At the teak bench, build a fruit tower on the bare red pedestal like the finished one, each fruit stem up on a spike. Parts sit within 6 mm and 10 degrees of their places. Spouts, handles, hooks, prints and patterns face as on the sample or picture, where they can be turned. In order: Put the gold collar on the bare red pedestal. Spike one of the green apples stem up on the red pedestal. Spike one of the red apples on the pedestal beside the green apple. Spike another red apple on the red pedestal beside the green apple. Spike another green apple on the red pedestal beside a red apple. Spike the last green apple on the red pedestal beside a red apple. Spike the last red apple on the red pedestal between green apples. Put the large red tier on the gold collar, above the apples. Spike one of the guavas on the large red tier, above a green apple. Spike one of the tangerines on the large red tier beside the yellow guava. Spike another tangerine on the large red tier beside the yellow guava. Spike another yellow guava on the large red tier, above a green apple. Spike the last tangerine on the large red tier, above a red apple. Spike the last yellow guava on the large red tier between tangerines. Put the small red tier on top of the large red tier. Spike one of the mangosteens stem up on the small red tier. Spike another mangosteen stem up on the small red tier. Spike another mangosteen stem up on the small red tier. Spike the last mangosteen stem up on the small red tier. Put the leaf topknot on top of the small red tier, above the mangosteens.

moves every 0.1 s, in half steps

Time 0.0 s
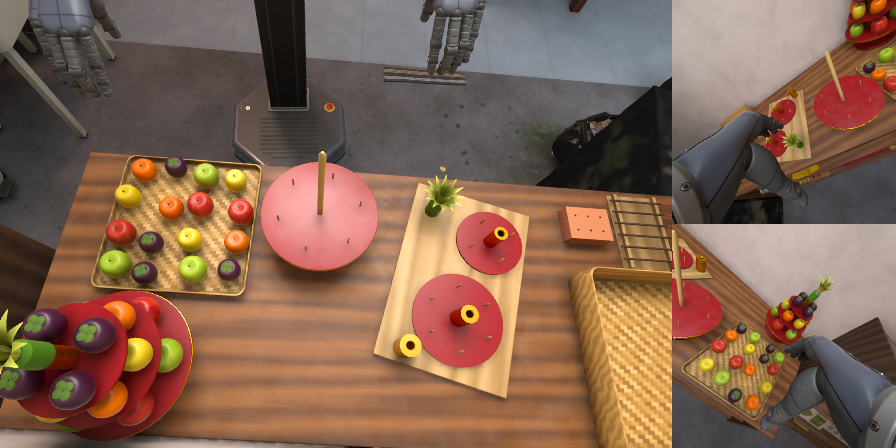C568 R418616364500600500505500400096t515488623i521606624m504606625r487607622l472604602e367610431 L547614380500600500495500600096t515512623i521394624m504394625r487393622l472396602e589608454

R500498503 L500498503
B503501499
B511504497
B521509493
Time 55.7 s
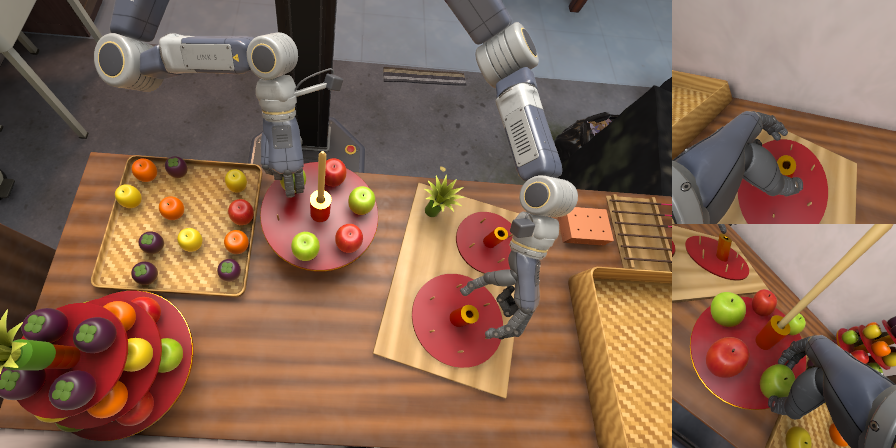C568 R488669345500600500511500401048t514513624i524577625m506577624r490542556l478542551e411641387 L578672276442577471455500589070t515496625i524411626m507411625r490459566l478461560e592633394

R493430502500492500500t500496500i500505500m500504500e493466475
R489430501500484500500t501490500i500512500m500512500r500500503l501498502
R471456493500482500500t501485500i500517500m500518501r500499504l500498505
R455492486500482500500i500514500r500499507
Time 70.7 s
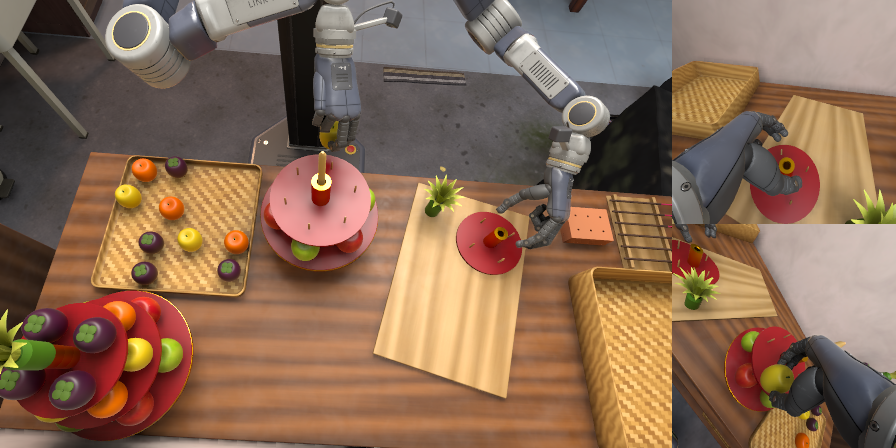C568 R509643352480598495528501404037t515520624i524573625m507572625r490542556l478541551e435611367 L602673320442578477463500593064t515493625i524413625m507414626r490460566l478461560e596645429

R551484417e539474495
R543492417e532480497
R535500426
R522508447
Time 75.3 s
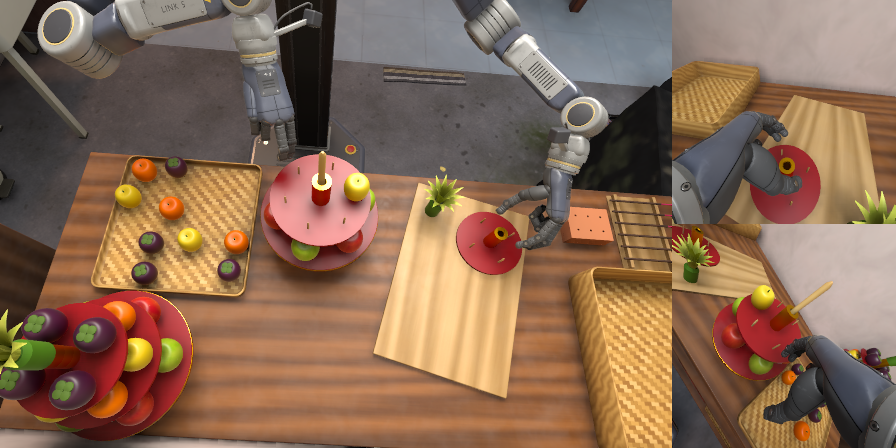C568 R481650356489599496536500407081t515499624i524595625m506595625r490540566l478539560e401622380 L602673319443579477463500593064t515493625i524413625m507414626r490460566l478461560e596645429

R402538486503496494500e394526595
R401538480504496496500e404522605
R401540475501496496500e421512607
R402540470501496496500
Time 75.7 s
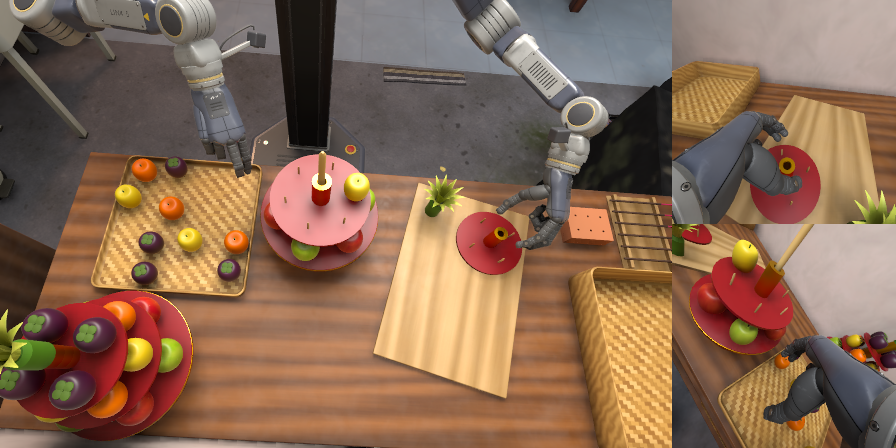C568 R460659352493600497539500408081t515499624i524595625m507595625r490540566l478539560e380626403 L602673320443579477463500593064t515493625i524413625m507414626r490460566l478461560e596645429

R402540468501496496500
R404540466501496496500
R406540466501496496500
R408542465501496496500e480490552
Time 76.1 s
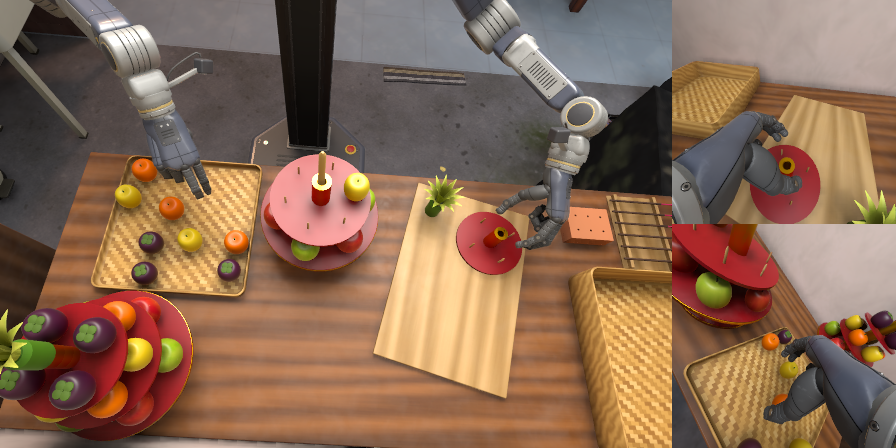C568 R437669344497600499543500410081t515499624i524595625m507595625r490540566l478539560e372627422 L602673320443579477463500593064t515493625i524413625m507414626r490460566l478461560e596645429

R412544466501496496500
R418542466501498496500
R435538473501498496500
R458532483
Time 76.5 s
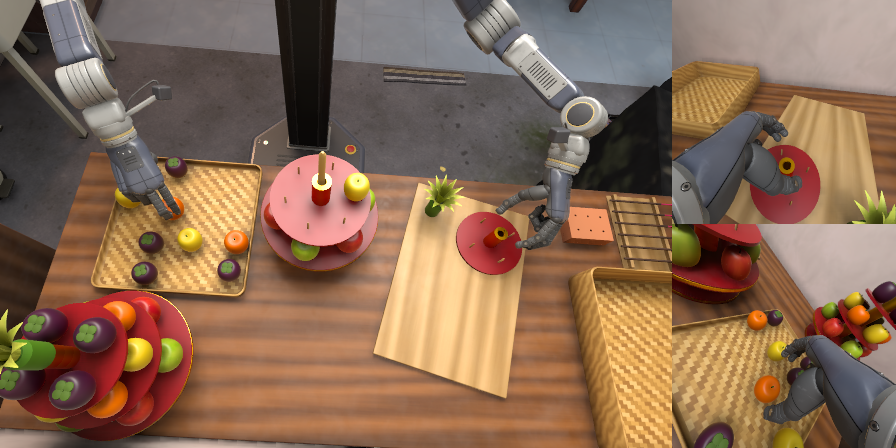C568 R421679337500600500544500410081t515499624i524595625m507595625r490540566l478539560e370626428 L602673319443579477463500593064t515493625i524414625m507414626r490460566l478461560e596645428

R480520492500498500500
R494508497
hold
R500498503
hold
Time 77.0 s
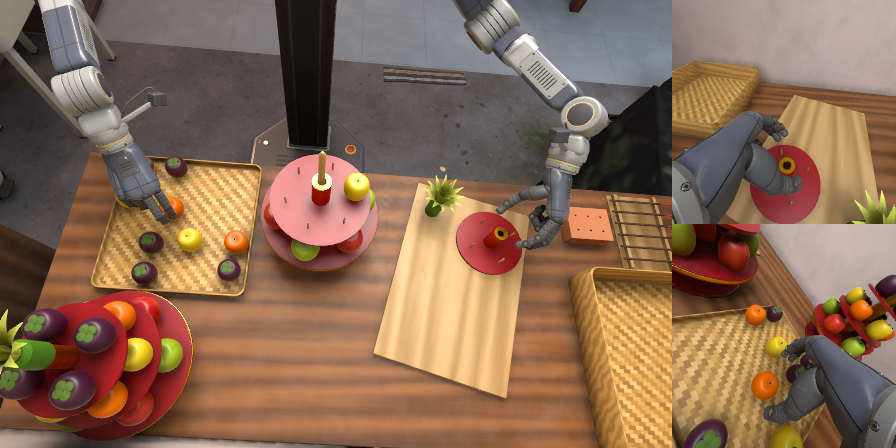C568 R419681336500600500545500411081t515499624i524595625m507595625r490540566l478539560e371627428 L602673320443579477463500593064t515493625i524413625m507414626r490460566l478461560e596645429

hold
R500528503t500505500i500496500m500495500
R500554500t500513500i500488500m500487500e511520499
R500556500t500513500i500488500e511520499
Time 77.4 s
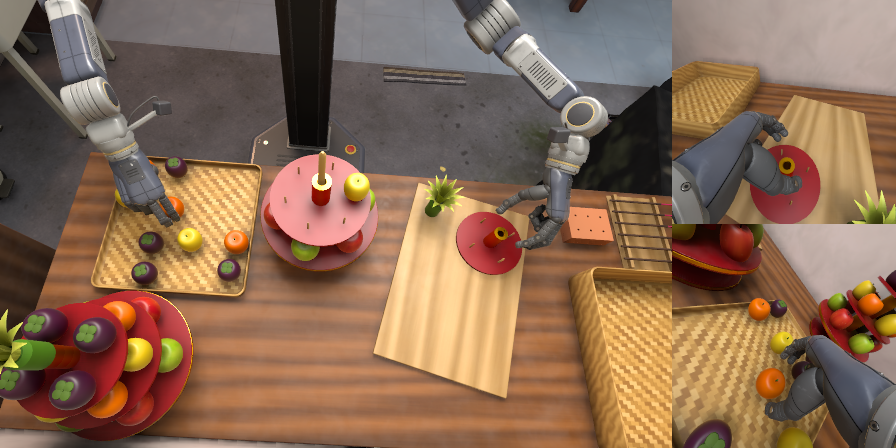C568 R419688336500600500545500411065t515507624i524587626m506586625r490540566l478539560e372630428 L602673320443579477463500593064t515493625i524413625m507414626r490460566l478461560e596645429

R500544503t500512500i500489500m500488500e510518501
R500526503t500511500i500488500m500488500
R499508501t500510500i500488500m500488500
R499500501t500498500i500492500m500493500
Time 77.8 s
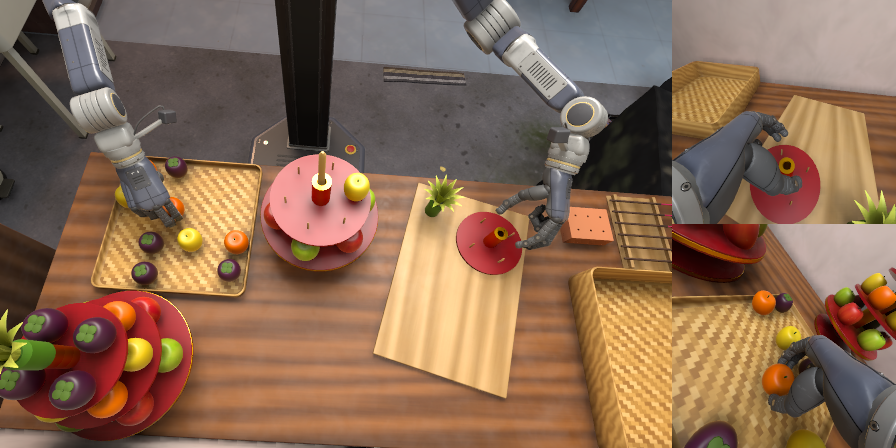C568 R419693336500600500545500411045t515515625i524575626m507574625r490540566l478539560e373632429 L602673320443579477463500593064t515493625i524413625m507414626r490460566l478461560e596645429

Rt501507499i500499499m500499499r500500499l501500499
Rt502518497i499497499m500496498r500500497l501500497
R499496501t502527494i499494498m499494497
R500474503t501522495i499491498m499491497r500500497l501500497
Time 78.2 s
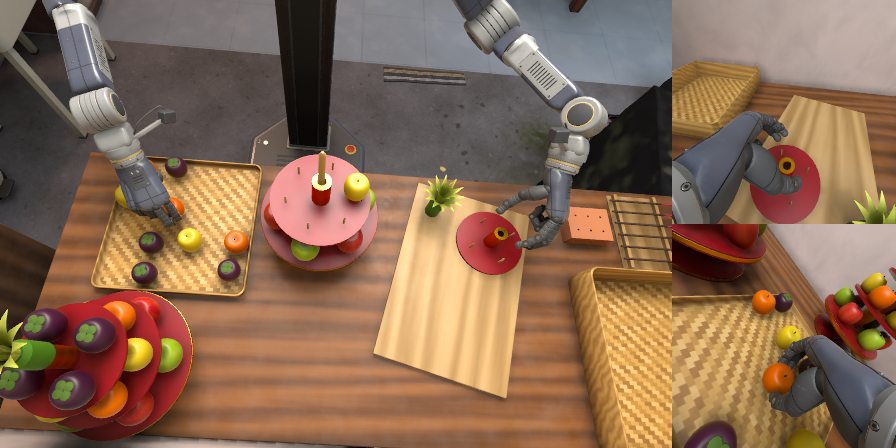C568 R419692336500600500545500411042t516519624i524576625m506576625r490540563l479539557e373632429 L602673319443579477463500593064t515493625i524413625m507414626r490460566l478461560e596645429

R503446500500498500500t501523495i499486498m499486497r500500497l501501497
R515422492500490500500i499485497
R532412486500478500500i499486498r500500497l500500498e487452455
R551418476500470500500t501523495r500501497l500500498e494450435
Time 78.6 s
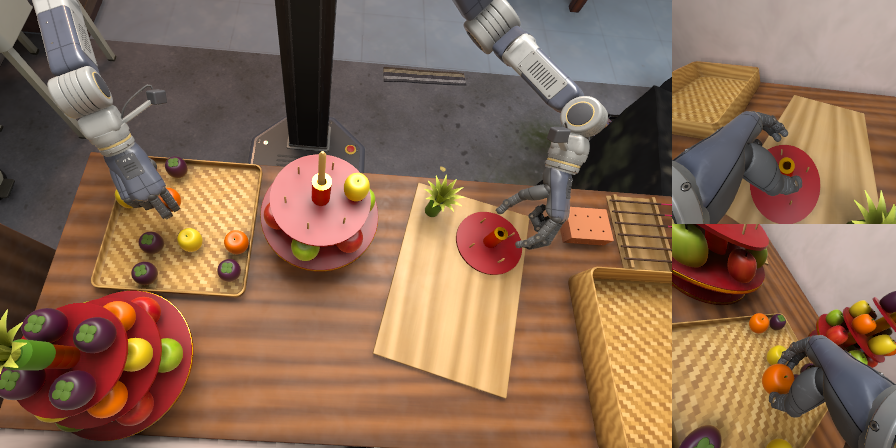C568 R424675333500600500555500416040t515518624i524574625m506573625r490540560l479540554e370625424 L602673320443579477463500593064t515493625i524413625m507414626r490460566l478461560e596645429

R568430467500468500500
R575440463500468500500t501524494r500501498l500501498
R578444463499470499500
R580448462499470499500m500489496r500501498l500501498e537470415
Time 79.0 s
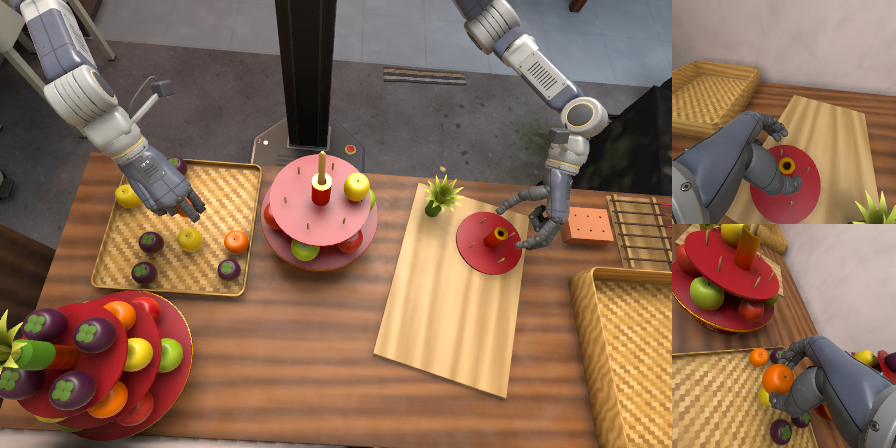C568 R441662325500600500573500432040t515518624i524574625m506573625r490541558l479541552e374618406 L602673319443579477463500593064t515493625i524413625m507414626r490460566l478461560e596645429

R582452464500468500500e546468414
R583454465500468500500e554470417
R586454465499468499500i499489498r499501499l500501499e562476424
R588456469499468499500e569476428
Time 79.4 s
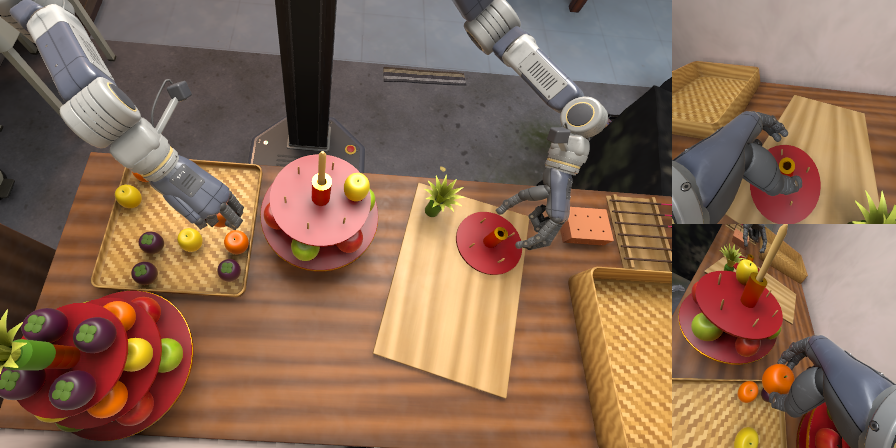C568 R460652316500600500588500452040t515518624i524574625m506573625r490542556l478542551e385611388 L602673319443579477463500593064t515493625i524413625m507414626r490460566l478461560e596645429

R589458473500468500500e575474433
R590462476500470500500e582474437
R593464482499470499500e587476444
R594466489499468499500e593480452
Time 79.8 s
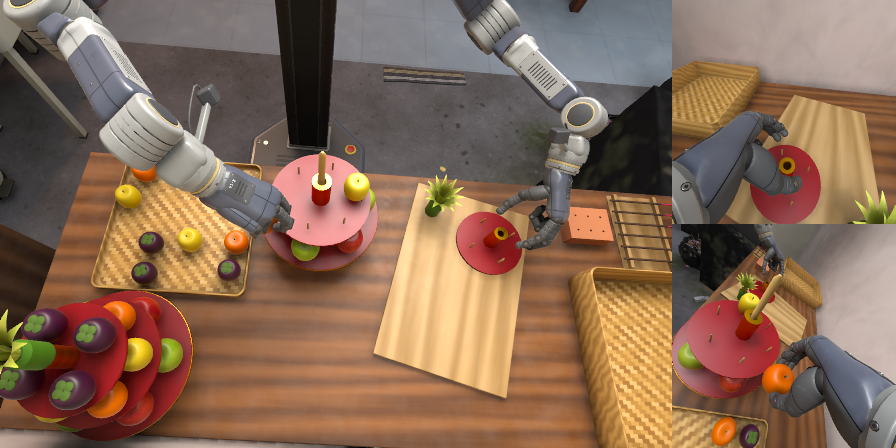C568 R481644311500600500597500475040t515518624i524574625m506573625r490542556l478542550e403605374 L602673319443579477463500593064t515493625i524413625m507414626r490460566l478461560e596645429

R598472497499468499500e596476457
R598478505499470499500
R595484514497470500500
R589496524499470501500
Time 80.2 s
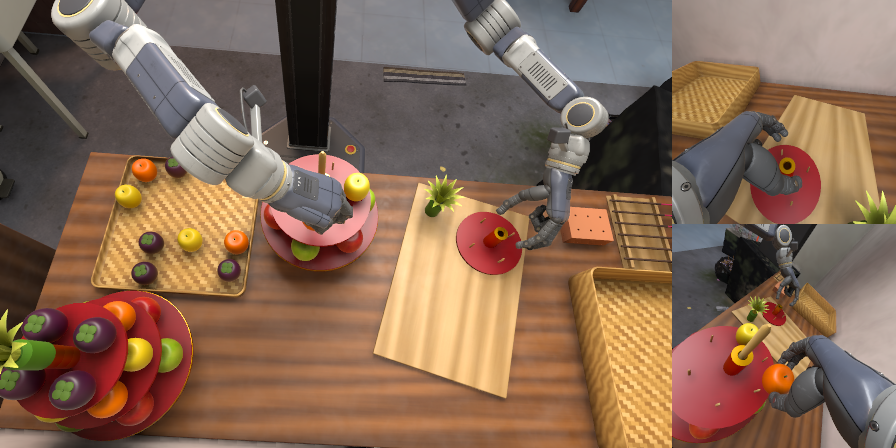C568 R503640312500600500600500499040t515518624i524574625m506573625r490542556l478542550e423601366 L602673319443579477463500593064t515493625i524413625m507414626r490460566l478461560e596645429

R578506528500474500500 L497498503
R552516520499482499500
R525520514499490499500
R506512508500496500500
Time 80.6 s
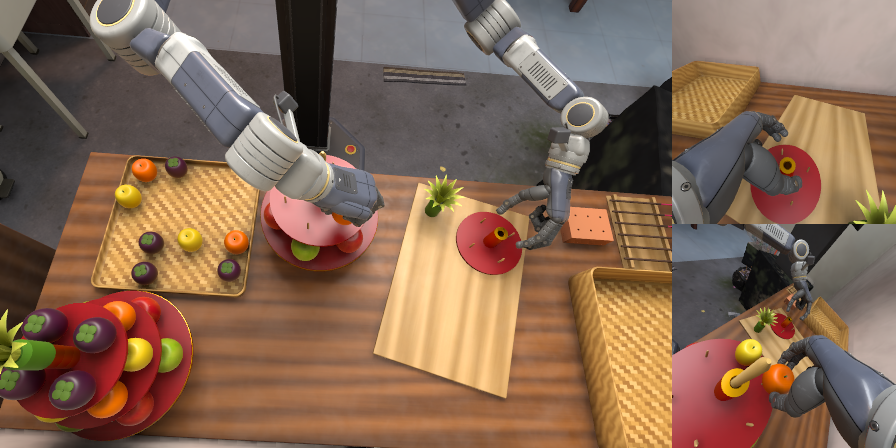C568 R513644315500600500599500511040t515519624i524574625m506573625r490542556l478542550e435602365 L602673320443579477463500593064t515493625i524414625m507414626r490460566l478461560e596645429

hold
hold
hold
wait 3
Rt500524494r500501500
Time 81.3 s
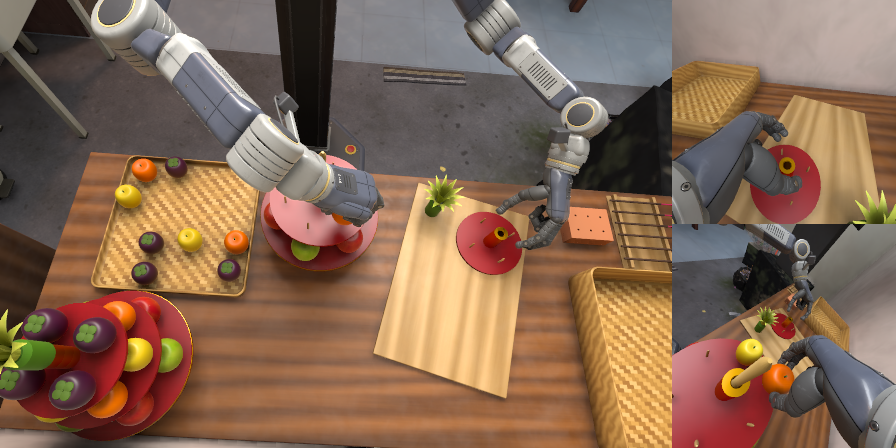C568 R513644315500600500599500511040t515519624i524574625m506573625r490542556l478542550e436602365 L602673320443579477463500593064t515493625i524413625m507414626r490460566l478461560e596645429

hold
hold
R500508503
R502518504
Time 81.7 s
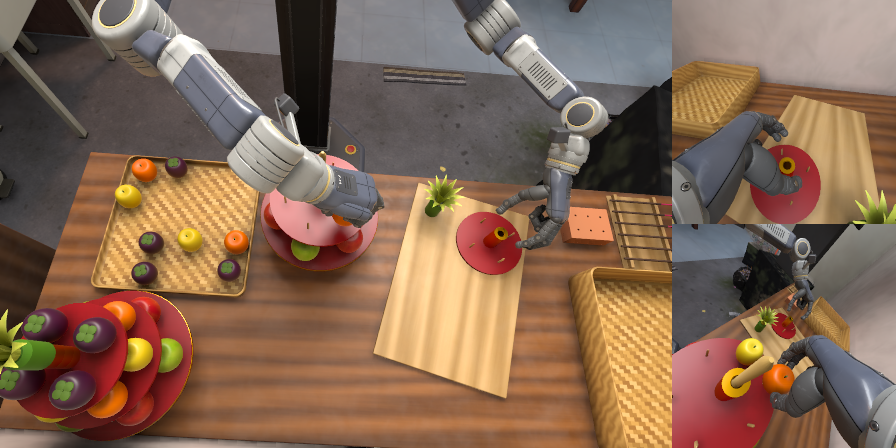C568 R513646315500600500599500511040t514519624i524574625m506574625r490543556l478542550e436602365 L602673320443579477463500593064t515493625i524413625m507414626r490460566l478461560e596645429

R502526504e508508500
R499528504e504510501
R499530504e504512501
R499532504
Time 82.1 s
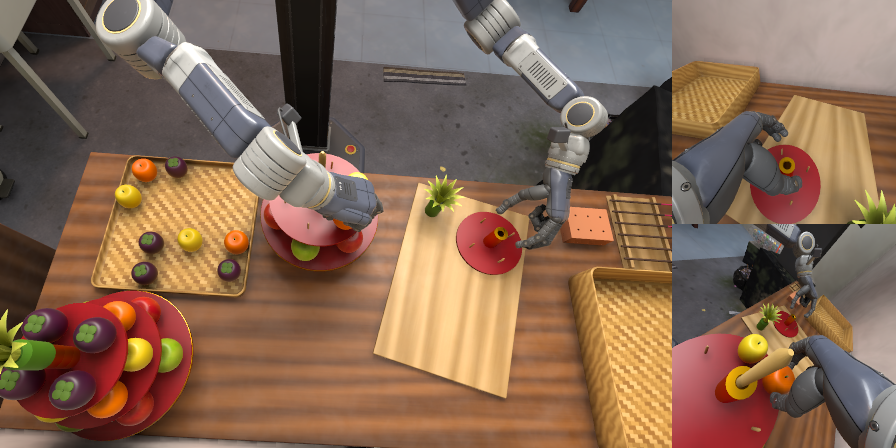C568 R514651316500600500599500511040t514519624i524574625m506573625r490543556l478542550e436604366 L602673320443579477463500593064t515493625i524413625m507414626r490460566l478461560e596645429

R497538503
R499536501500498500500
R499524501t502523495m500488497
hold
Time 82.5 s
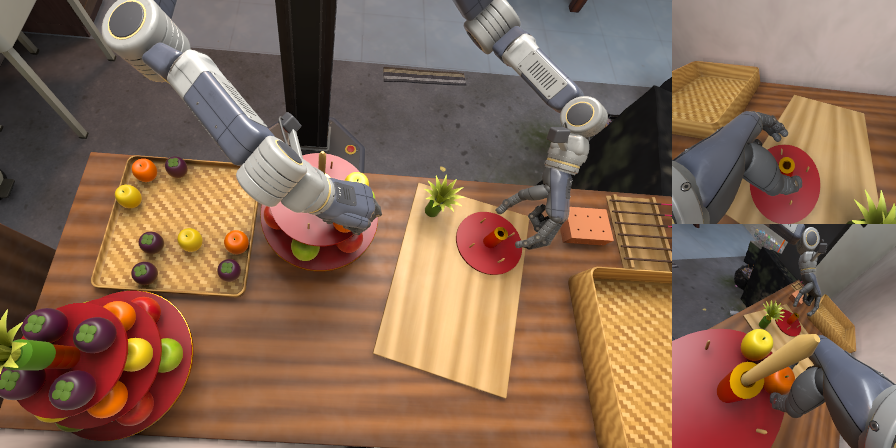C568 R514655316500600500599500512040t514518624i524573625m506573625r490543556l478542550e437607366 L602673320443579477463500593064t515493625i524413625m507414626r490460566l478461560e596645429

hold
hold
R496506502t501512498i499494499m500494499
R497494503t500501500i500500501m499500500
R496468502t500499500i500502500m500501500
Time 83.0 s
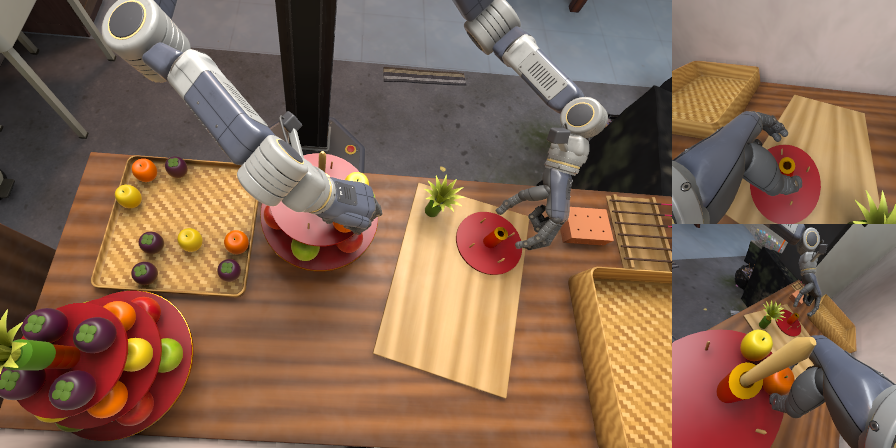C568 R514654316499600500599501512043t514516624i524574626m506574625r490543556l478542550e437607366 L602673319443579477463500593064t515493625i524413625m507414626r490460566l478461560e596645429

R492442500t500498500i500503500m500503500
R477430501499496499500t500497500i500503500m500504500
R457438499497488497500t501490500i500511500m500511500r500499502l500499501e477466498
R429464489494484497500t501483500i500518500m500518500r500498506l501498505
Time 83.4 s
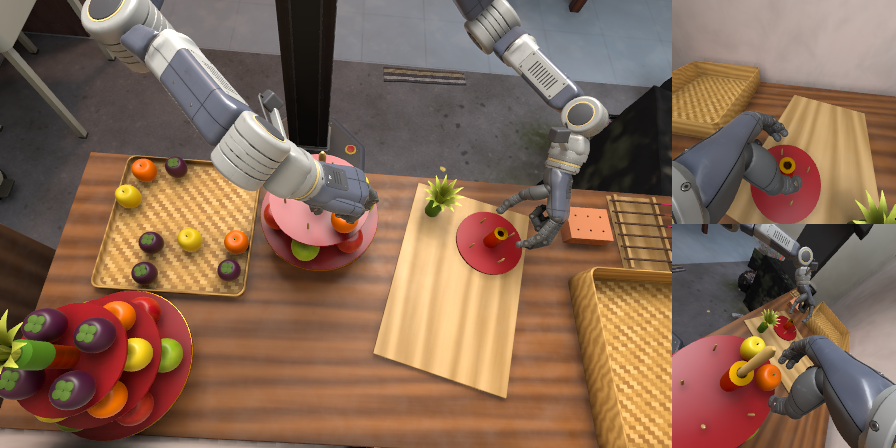C568 R508641315501600498598500518056t514511624i524582626m506582625r490542557l478541551e433601365 L602673320443579477463500593064t515493625i524413625m507414626r490460566l478461560e596645429

R403492482494482497500r500499504l500498504
R393512484494480497500m500510500r500497504l501499506
R393520486494480497500r500498504
R393524492494478497500l501499504e454510512
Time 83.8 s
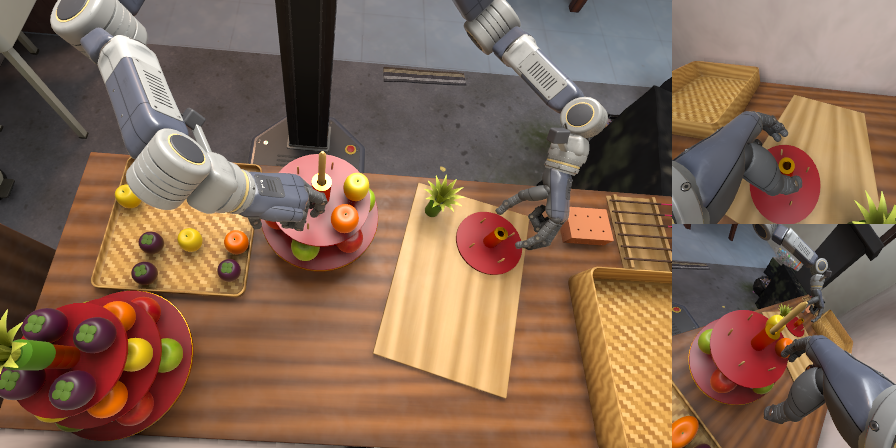C568 R485644311504600493595499532081t514499624i524594626m506595625r490539563l479540558e422603367 L602673319443579477463500593064t515493625i524413625m507414626r490460566l478461560e596645429

R392526499494478497500l500500502e452512513
R393528505494480497500r500500502e451518518
R394532512494480497500l500500501e449516521
R396534522494480497500r500501501
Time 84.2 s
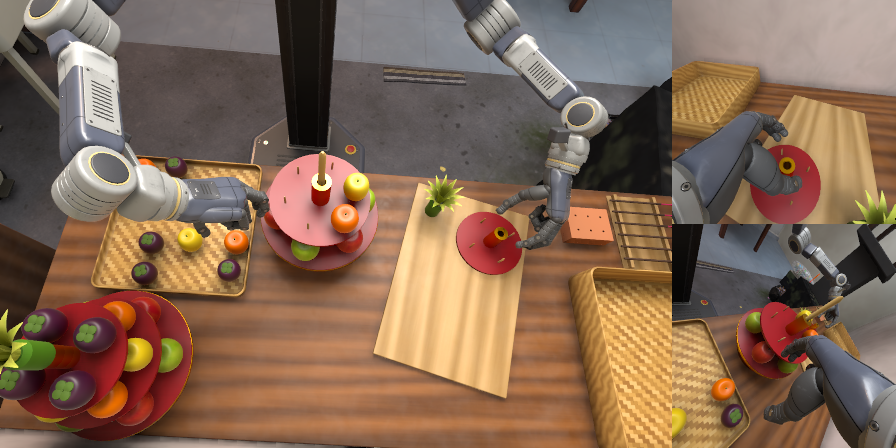C568 R461650312507599489588498547081t514498624i524594626m506595625r490539565l478539559e409606371 L602673320443579477463500593064t515493625i524413625m507414626r490460566l478461560e596645429

R398532529494478497500r500501501
R400532539494478497500
R403534547494480497500e438520541
R409534555494480497500
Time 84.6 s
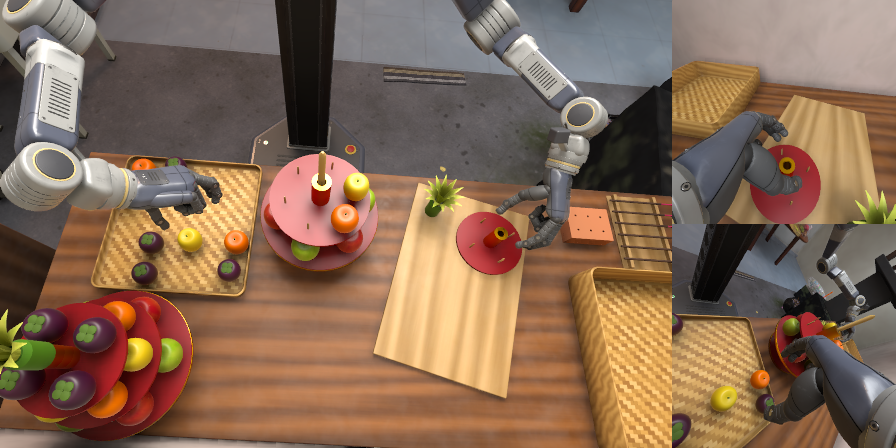C568 R442657319511598486581499559081t514498624i524594626m506595625r490540566l478539560e396611380 L602673320443579477463500593064t515493625i524413625m507414626r490460566l478461560e596645429

R412532561494482497500
R417532565496488499500
R420534567
R424534571e451524569
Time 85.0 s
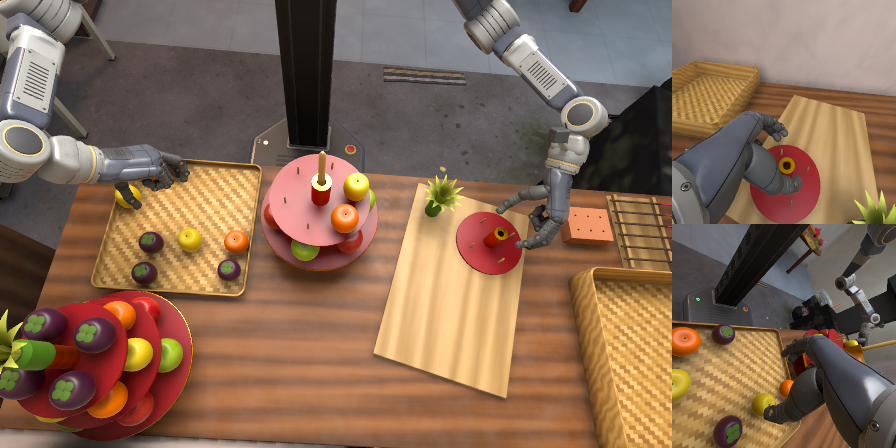C568 R422666335514598484575500566081t514498624i524594626m506595625r490540566l478539560e383619394 L602673320443579477463500593064t515493625i524414625m507414626r490460566l478461560e596645429

R427534574e455520573
R430534577e462522577
R431536578e469524575
R437538575e475518572
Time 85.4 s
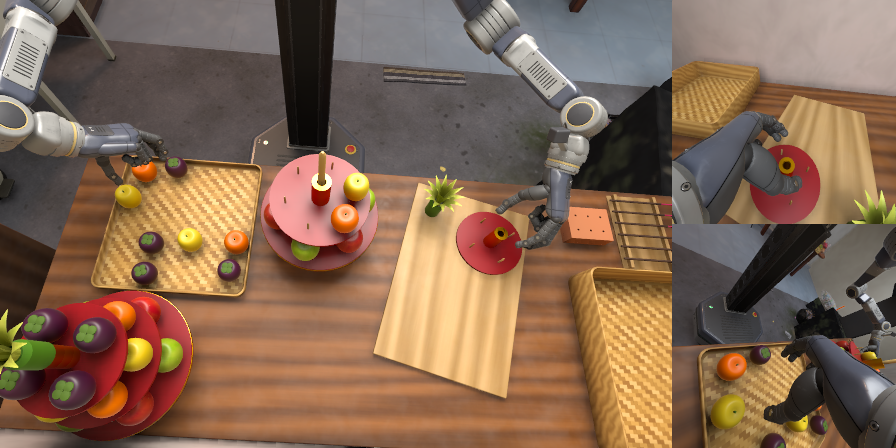C568 R407674352514598484575500566081t514498624i524594626m506595625r490540566l478539560e374624412 L602673320443579477463500593064t515493625i524413625m507414626r490460566l478461560e596645429

R445536566e476500562
R462532547e483494542
R479526529e494500522
R492514515
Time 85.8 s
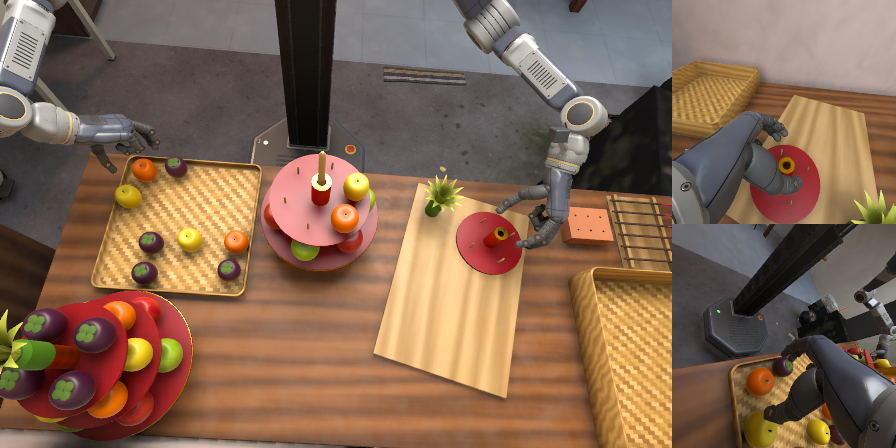C568 R400680361514598484575500566081t515498624i524594626m506595625r490540566l478539560e370624423 L602673320443579477463500593064t515493625i524413625m507414626r490460566l478461560e596645429

hold
hold
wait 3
R500500500
hold
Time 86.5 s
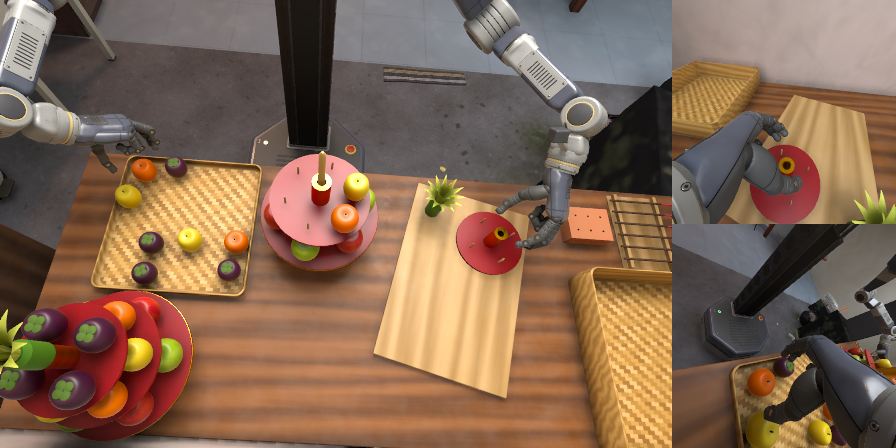C568 R400680361514598484575500566081t514498624i524594626m506595625r490540566l478539560e370624423 L602673320443579477463500593064t515493625i524414625m507414626r490460566l478461560e596645429

hold
hold
R501528501t500510501i500493500m500492500
R503554500t500514501i500489500m500488500
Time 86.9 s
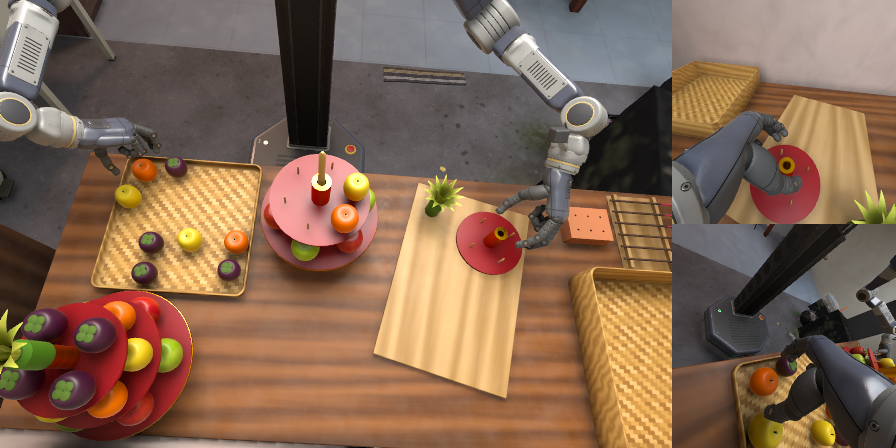C568 R400685361514598484575500566073t515503625i524590626m506591625r490540566l478539560e371626423 L602673320443579477463500593064t515493625i524413625m507414626r490460566l478461560e596645429

R503556500t500513500i500490500m500488500
R500544500t500509500i500490500m500488500
R499526501t500508500i500489500m500488500
R500510503t500509500i500489500m500488500
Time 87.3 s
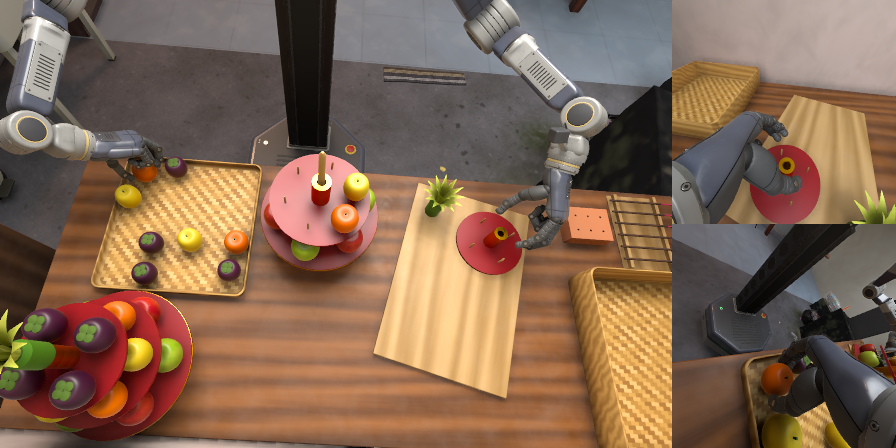C568 R400693360514598484575500566046t514515625i524577626m506576626r490540566l478539560e374630422 L602673319443579477463500593064t515493625i524413625m507414626r490460566l478461560e596645429

Rt500509500i500492500m500495500
Rt501504499i499498499m500499499
R499500501t502514498i499495499m500496498r500500498l501500498
R499496501t503522495i499491498m500490497r500500497
